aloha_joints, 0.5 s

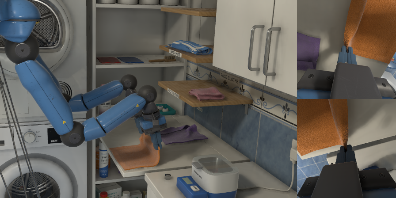R joints 2 22 101 0 -109 -92, 588 -235 84, 23 0 -97, 97 0 23, 6. L joints -24 28 89 6 -100 -63, 592 -38 84, 24 -21 -95, -97 -5 -23, 4. Torso joints 681. Base. Camera -9 -1657 677, 35 90 -25, 94 -35 3
[-0.422, 0.493, 1.554, 0.097, -1.738, -1.096, 0.04, 0.042, 0.379, 1.760, 0.008, -1.904, -1.604, 0.06, 0.681, 0.000, 0.000, 0.000]

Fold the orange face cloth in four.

[-0.532, 0.291, 1.831, -0.094, -1.651, -1.037, 0.00, 0.053, 0.150, 2.050, 0.021, -1.760, -1.611, 0.07, 0.681, 0.000, 0.000, 0.000]
